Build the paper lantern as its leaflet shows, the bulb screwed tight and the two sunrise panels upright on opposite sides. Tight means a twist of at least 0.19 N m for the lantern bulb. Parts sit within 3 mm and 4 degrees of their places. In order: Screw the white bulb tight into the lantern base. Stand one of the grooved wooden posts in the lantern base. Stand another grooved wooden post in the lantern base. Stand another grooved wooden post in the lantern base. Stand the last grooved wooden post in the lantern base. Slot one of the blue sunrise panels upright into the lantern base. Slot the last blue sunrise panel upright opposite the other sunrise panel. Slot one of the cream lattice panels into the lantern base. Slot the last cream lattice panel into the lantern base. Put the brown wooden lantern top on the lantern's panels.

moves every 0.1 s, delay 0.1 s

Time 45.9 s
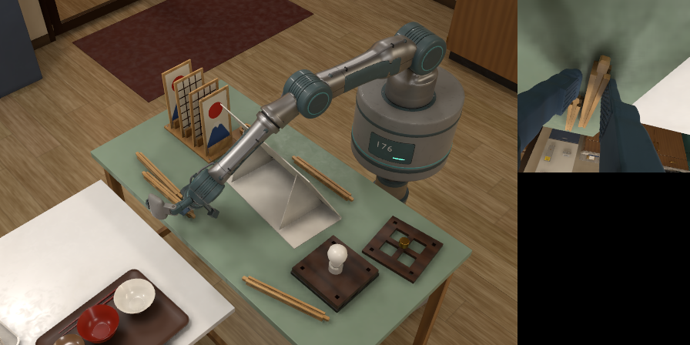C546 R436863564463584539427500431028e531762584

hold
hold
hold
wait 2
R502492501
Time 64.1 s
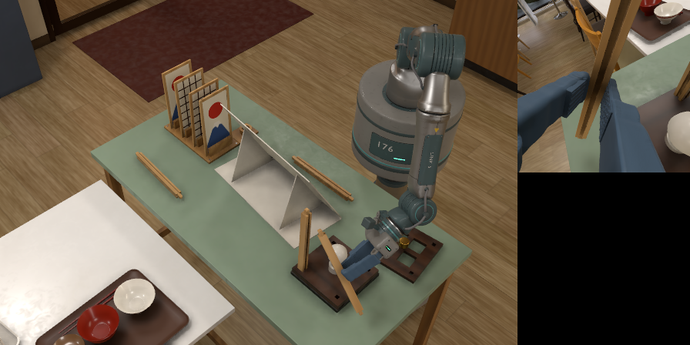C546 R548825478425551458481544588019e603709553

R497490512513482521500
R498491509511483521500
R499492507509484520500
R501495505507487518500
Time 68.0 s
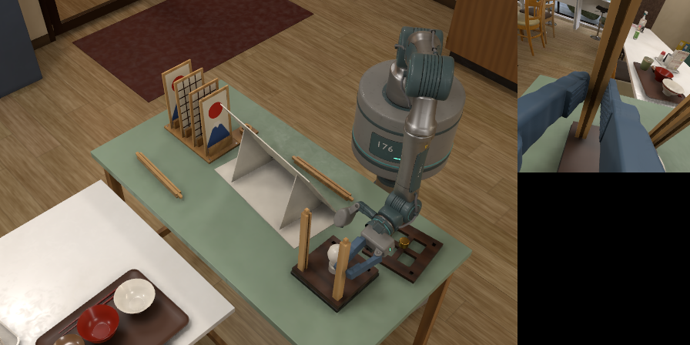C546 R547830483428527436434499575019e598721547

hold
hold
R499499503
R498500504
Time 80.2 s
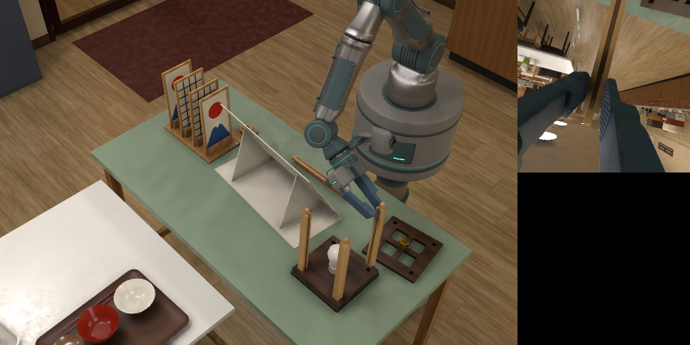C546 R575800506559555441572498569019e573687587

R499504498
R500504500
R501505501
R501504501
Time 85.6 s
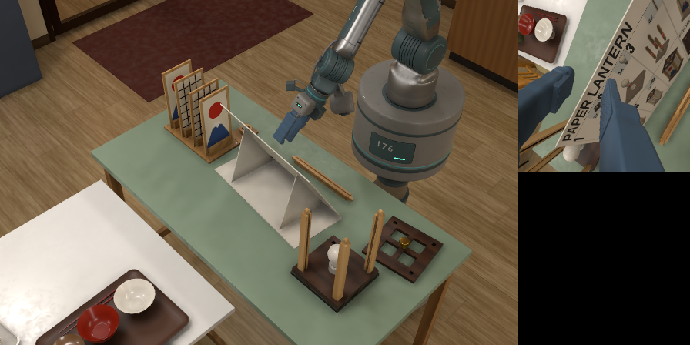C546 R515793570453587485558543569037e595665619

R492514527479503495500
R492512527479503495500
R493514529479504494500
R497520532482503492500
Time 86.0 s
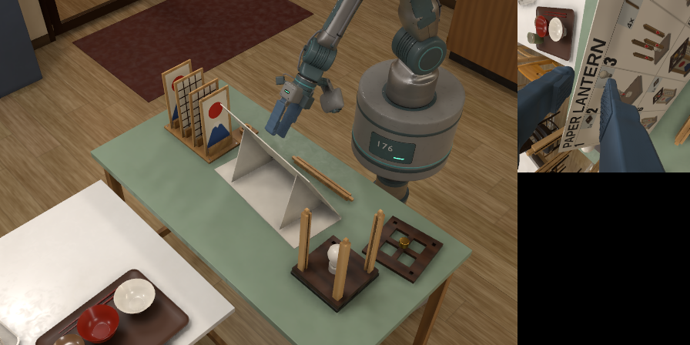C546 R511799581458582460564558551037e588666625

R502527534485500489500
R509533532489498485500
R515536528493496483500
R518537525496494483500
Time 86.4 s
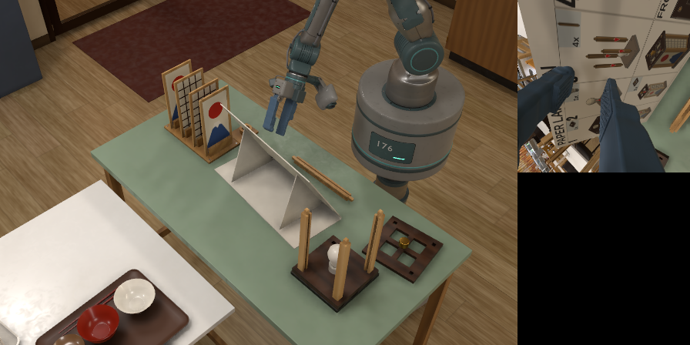C546 R512812595473578444575554539037e570673633

R520537524497493483500
R520535523498492483500
R521534523499490482500
R520534523499489482500
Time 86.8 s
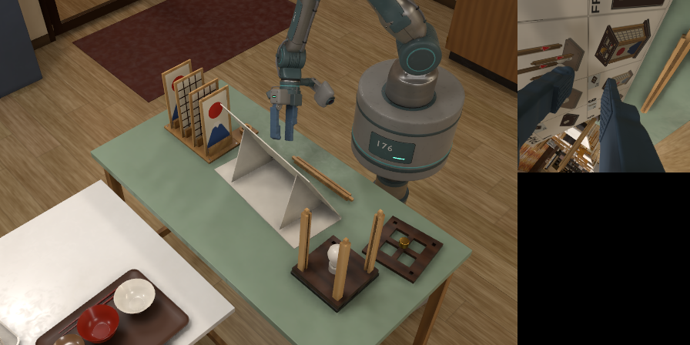C546 R520827604500578438581536545037e552684642

R520534524500489482500
R519534527502488482500
R517533528503488482500
R513529524503490485500
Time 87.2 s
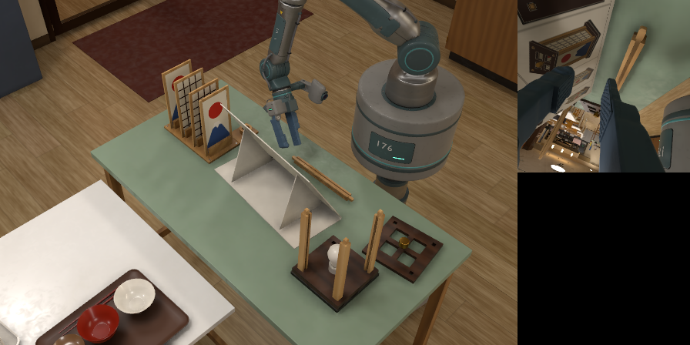C546 R529844617535573442578511561037e534706651

R510524519503492489500
R507518512503495494500
R504512507502497497500
R502505503
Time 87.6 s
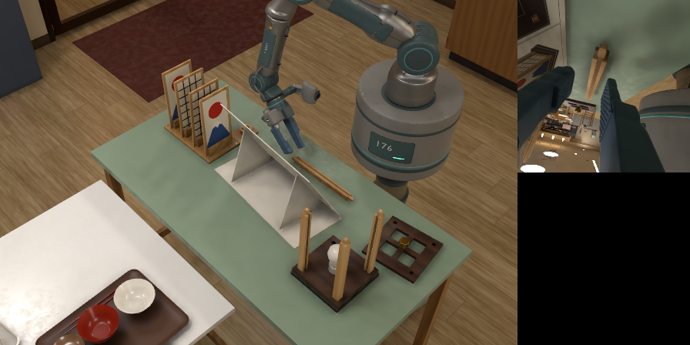C546 R532852622548570447574500567037e528715653

R501501501
hold
hold
R504500497
R507502494
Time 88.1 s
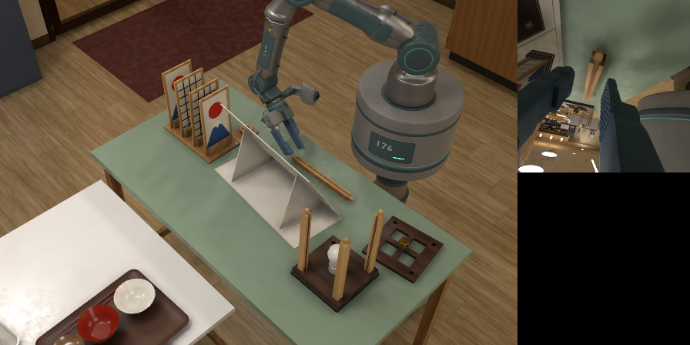C546 R532853623549570448573500568037e528717653

R510507491
R510512491500500500503
R506514494
R502512497500500500491
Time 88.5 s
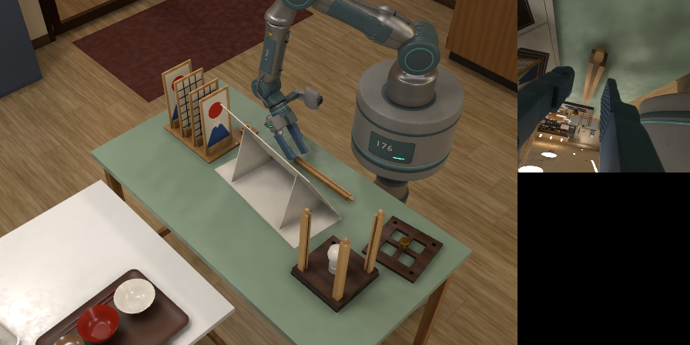C546 R535856619549570448573499568037e526719650

R498509498
R498506497
R499503498
hold
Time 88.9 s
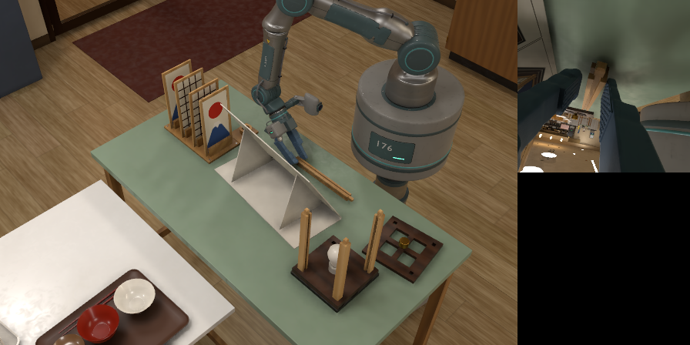C546 R534861617549570448573499568028e524723649

hold
R501498500500500501482
hold
hold
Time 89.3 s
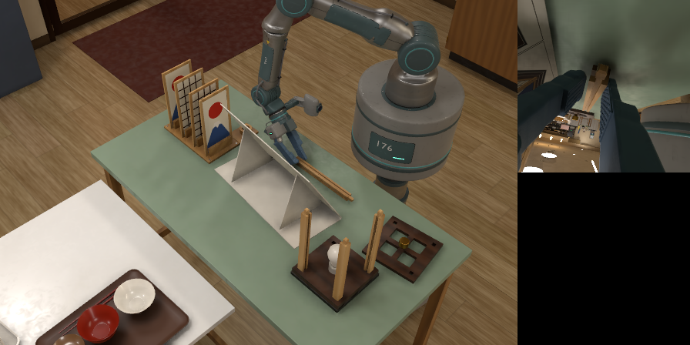C546 R534861617548570448573500568019e524723649

hold
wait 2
R501492501
R501484500
R500474498499501500500
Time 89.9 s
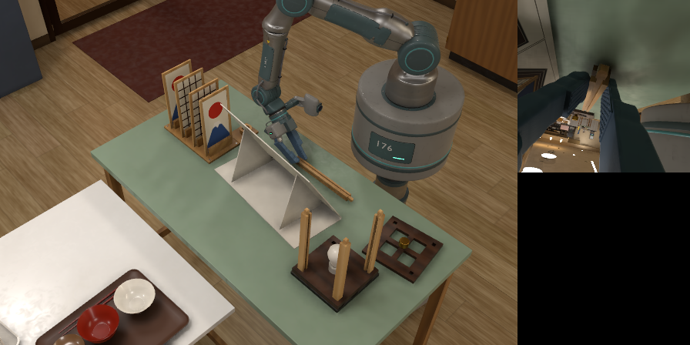C546 R534860617548570448573500568019e524722649

R499466494
R494457484498502502500
R490452474497503504500
R489450467496504506500
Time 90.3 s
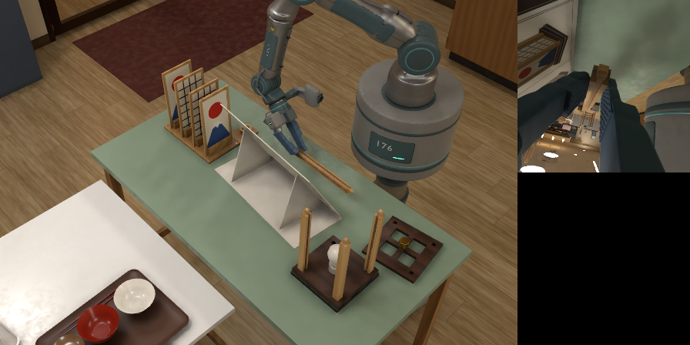C546 R533847614546571446575502566019e531710647

R490450463494504506500
R491451461494504507500
R492451461494504507500
R493451460493504508500
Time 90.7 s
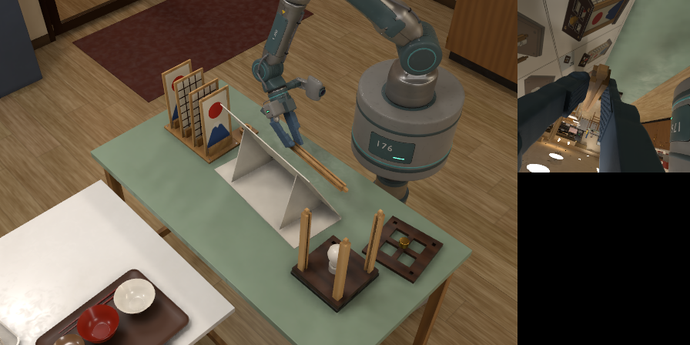C546 R528826599536572440578512562019e543693638

R494452459492504509500
R496452458492504509500
R496452457492504510500
R495453456492504512500
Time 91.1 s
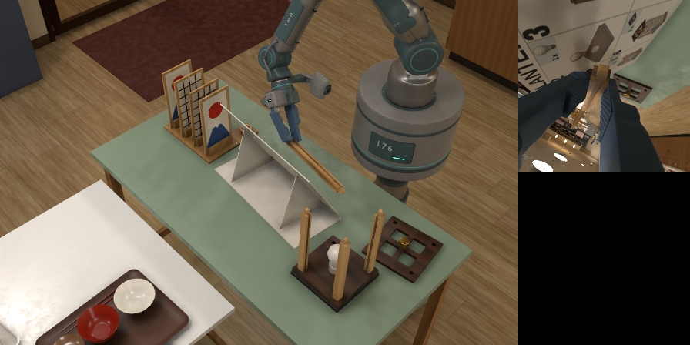C546 R524806581523570432579528555019e559680631

R494454456493505513500
R491456455494506514500
R488458454495506516500
R482463452498507519500
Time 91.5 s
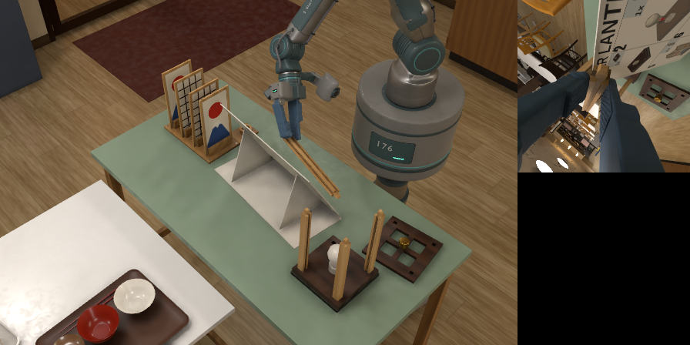C546 R521788562505567426575546547019e576671627

R478470452502508521500
R476483457507508521500
R477495463511507521500
R481507470516505520500
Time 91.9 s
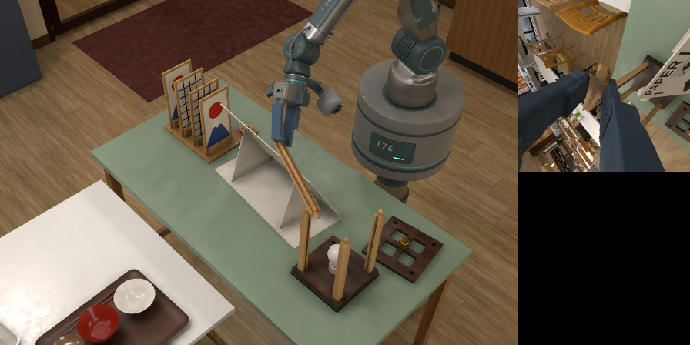C546 R512776542479567429564564542019e587667622

R487515477520504519500
R491521482523502519500
R494522484524501520500
R498520485525501519500
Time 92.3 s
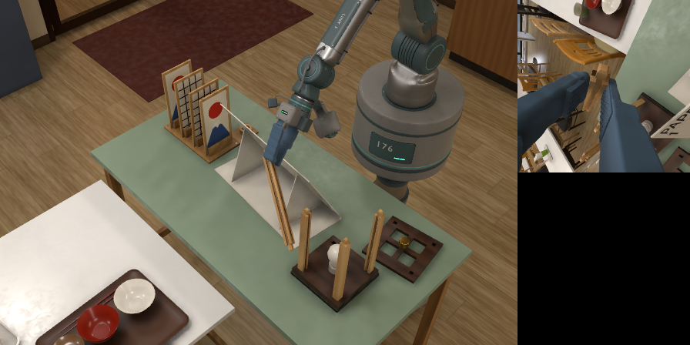C546 R506782532456575451548566558019e587670611

R502517486524502518500
R510514488524505516500
R517511490523508514500
R529508495522511510500
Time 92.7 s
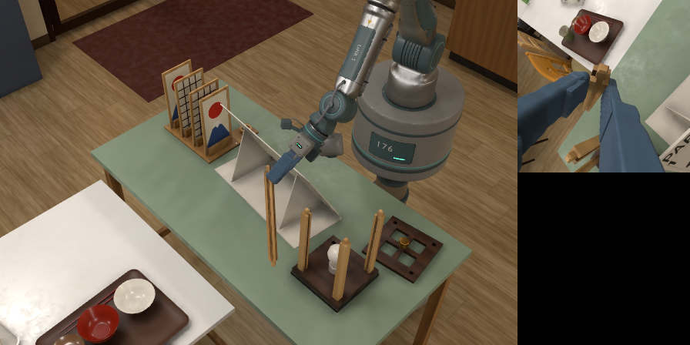C546 R506790525436574479534552578019e587676595

R539506500521514507500
R550504506520517502500
R558504510519520497500
R562503511517520492500
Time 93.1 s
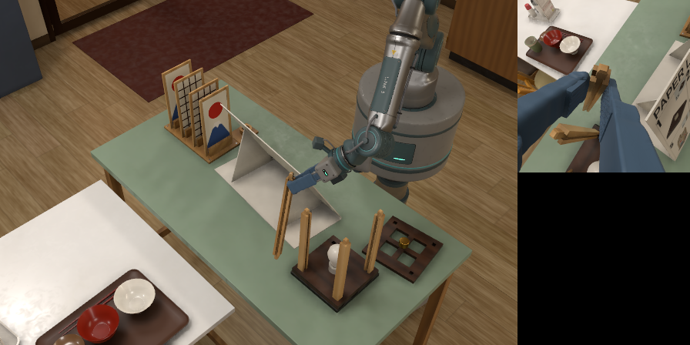C546 R521793525428568515546530583019e594683580

R561503511514519489500
R553504509511516489500
R542505506508512490500
R526508504505508493500
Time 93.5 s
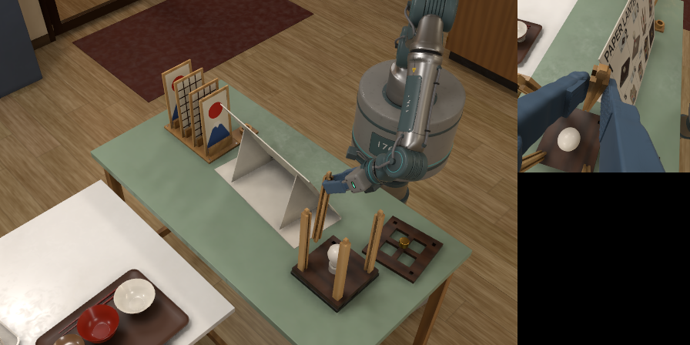C546 R546794528445570546569507572019e600689571

R513509503502505496500
R505507502
hold
R500499502500500500500
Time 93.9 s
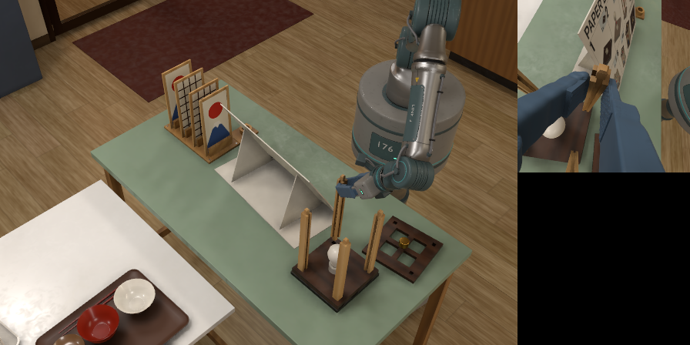C546 R554798529454571553575499567019e601692567

hold
R499499501
R498501501
R498503502
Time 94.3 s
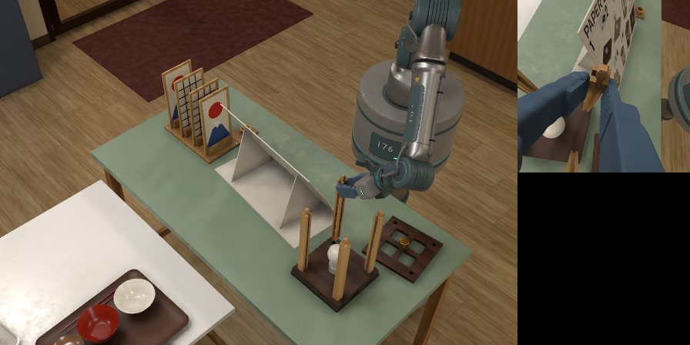C546 R554798529454571553575498567019e601692567

R498504502
R498505501
R499505501
R500505501
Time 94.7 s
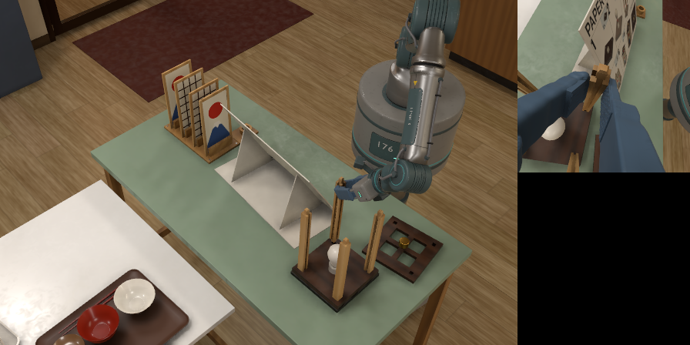C546 R553800529454571554575498567019e600693566

R500504502
R500504502
R500504502
R500504501
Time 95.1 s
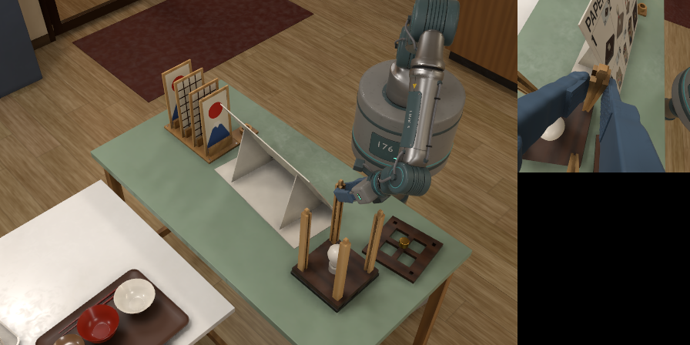C546 R553803529454571553575498567019e600694565

R500504501
R500505501
R500505501
R499503501
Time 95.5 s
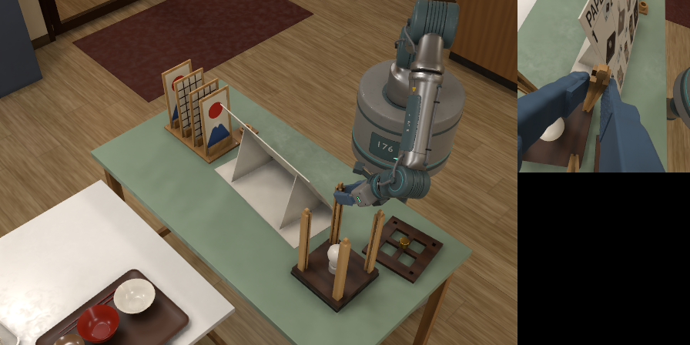C546 R553805529454571553575498567019e599695564

R499499501
R499499502
hold
hold
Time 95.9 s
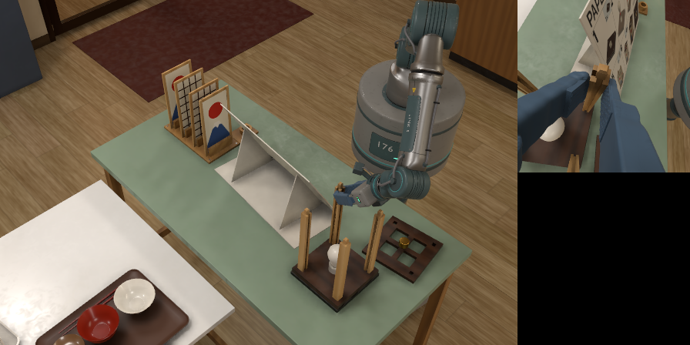C546 R553805529454571553575498567019e599695564

hold
hold
R500499501500500500518
hold
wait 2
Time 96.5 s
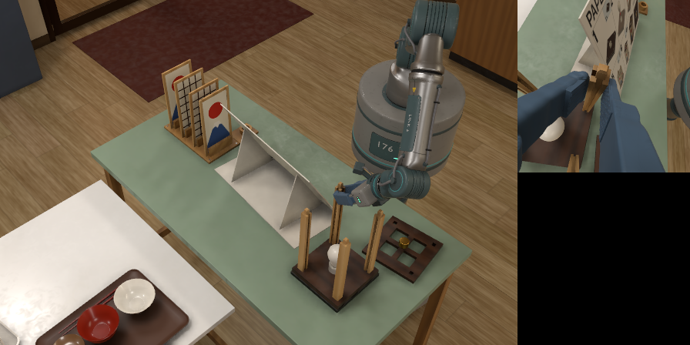C546 R553805529454571553575499567027e599695564

hold
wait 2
R501498503
R502499503
hold
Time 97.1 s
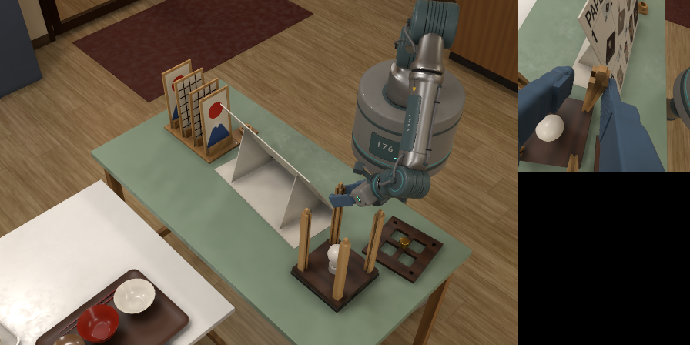C546 R553805529454571553575498567037e600695564

hold
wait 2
R500498502
R499498503
hold
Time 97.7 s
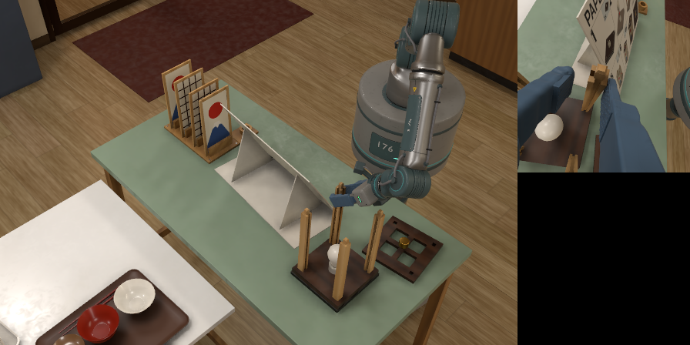C546 R554805529454571553575498567037e600695564

hold
hold
R503493499
R507486497
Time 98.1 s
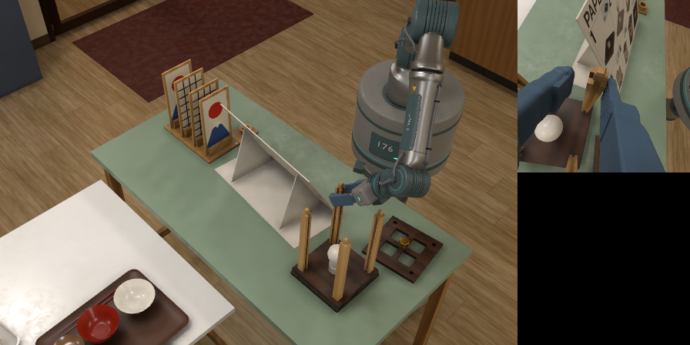C546 R553805530454571553575499567037e600695565

R511476493
R511469493
R501464505494503499500
R489465521488507498500
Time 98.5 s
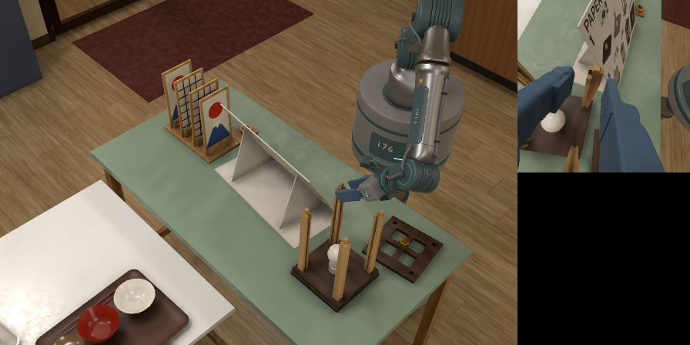C546 R557796527454571553574499567037e602692567

R474474536484511497500
R464486543482512497503
R458493544481513498500
R457494543482513498497
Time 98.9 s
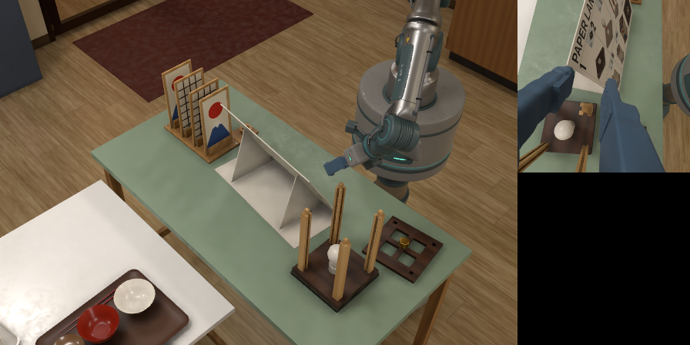C546 R548785539463583542583509555037e598677586

R456496542482514499500
R456497542482514499494
R457498543483514499500
R458498544483515499500
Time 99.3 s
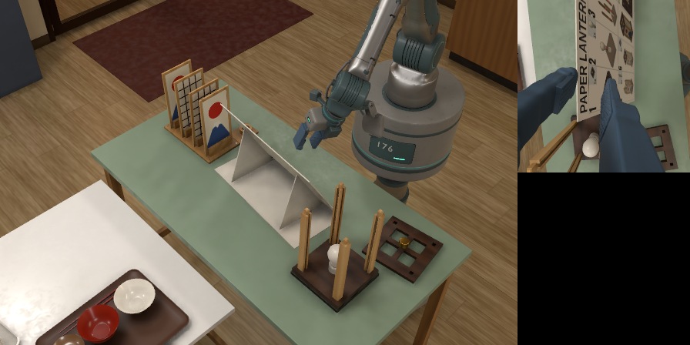C546 R529784557472593525593519533033e593670605

R459500544483516499500
R460500545484517500500
R460501546485518500503
R461501546485518500496
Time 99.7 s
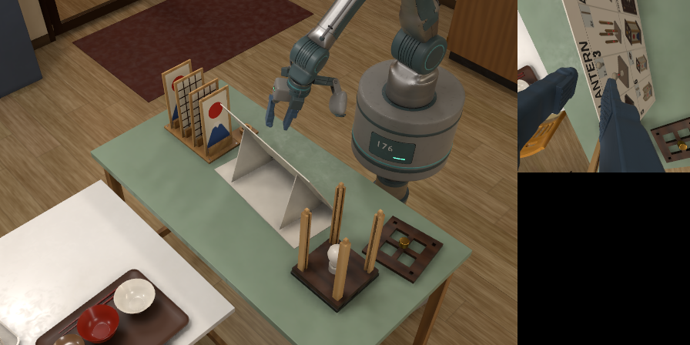C546 R509785579478597505598522501033e588667620

R461503546486518500500
R461505547488518500494
R462507547488519500500
R463508547488519499500
